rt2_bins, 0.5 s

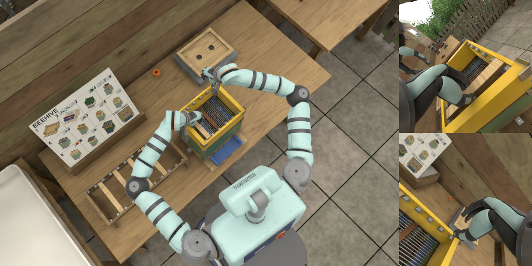R 617 -203 360, 1 1 -100, 99 13 1, 34, tips 12 16 105, 18 62 105, 3 63 105. L 511 -64 287, -1 -3 -100, -11 99 -3, 17, tips 13 -22 104, 18 -52 105, 4 -52 105. Base. Camera 33 233 1740, 28 -18 -94, -57 -82 -1

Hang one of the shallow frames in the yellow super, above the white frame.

0 128 128 128 128 128 128 147 128 128 128 128 128 128 128 128 128 128 128 126 128 128 128 198 127 141 132 129 118 131 128 122 130 128 128 128
